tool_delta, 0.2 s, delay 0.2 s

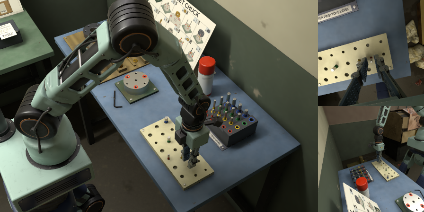R 93 1040 722, 0 100 1, 52 1 -85, 22. Base. Camera 1080, 0 74 68, 100 1 0

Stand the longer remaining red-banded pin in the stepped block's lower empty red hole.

R500500500500501499478 B500500500
